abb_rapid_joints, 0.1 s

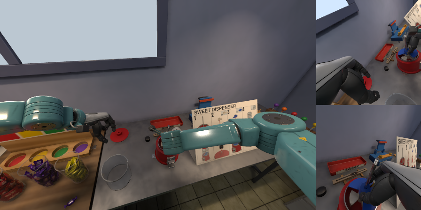R joints 88 20 -103 110 35 -94 149, 509 -55 131, 29 29 -91, 70 -72 0, 12, tips 15 27 124, 16 63 126, 7 45 63. L joints 123 66 -119 131 67 -50 67, 450 201 242, -4 -21 -98, -98 20 0, 27, tips 15 -17 124, 15 -76 126, 7 -44 74. Torso joints 306. Base. Camera 157 0 598, 82 0 -58, 0 -100 0
T_ROB_R: MoveAbsJ [87.5,19.9,-103.1,109.7,35.3,-94.1,149.4], vmax, fine, tool0;
T_ROB_R: g_MoveTo 12.4;
T_ROB_R: Set_thumb [14.8,26.5,124.2];
T_ROB_R: Set_index [15.6,63.1,125.6];
T_ROB_R: Set_middle [6.6,44.7,62.8];
T_ROB_L: MoveAbsJ [123.4,65.5,-119.0,130.5,67.0,-49.6,67.1], vmax, fine, tool0;
T_ROB_L: g_MoveTo 27.3;
T_ROB_L: Set_thumb [15.0,-17.4,124.3];
T_ROB_L: Set_index [15.1,-75.7,125.9];
T_ROB_L: Set_middle [6.5,-43.7,73.7];
Set_torso [306.1];
Set_base [0.0,0.0,0.0];

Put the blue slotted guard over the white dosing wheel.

T_ROB_R: MoveAbsJ [86.2,19.7,-103.9,108.7,33.8,-93.2,149.7], vmax, fine, tool0;
T_ROB_R: g_MoveTo 0.0;
T_ROB_R: Set_thumb [16.4,38.5,121.5];
T_ROB_R: Set_index [17.2,51.4,122.1];
T_ROB_R: Set_middle [6.6,44.9,62.9];
T_ROB_L: Set_thumb [14.5,-17.3,124.3];
T_ROB_L: Set_middle [6.5,-43.7,73.3];
Set_base [-0.1,-0.1,0.0];
